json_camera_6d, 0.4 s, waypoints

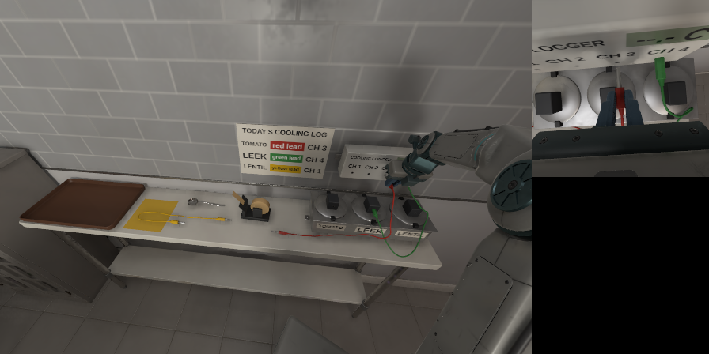R 443 22 704, 4 42 91, 99 8 -8, 12. Camera 1538, 0 -75 -66
{"arm": {"position": [0.443, 0.022, 0.704], "rotation": [0.103, -0.904, 0.415, 0.994, 0.076, -0.081], "gripper": 0.012}}

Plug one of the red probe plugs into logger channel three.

{"arm": {"position": [0.446, 0.010, 0.716], "rotation": [0.102, -0.905, 0.414, 0.994, 0.075, -0.081], "gripper": 0.000}}
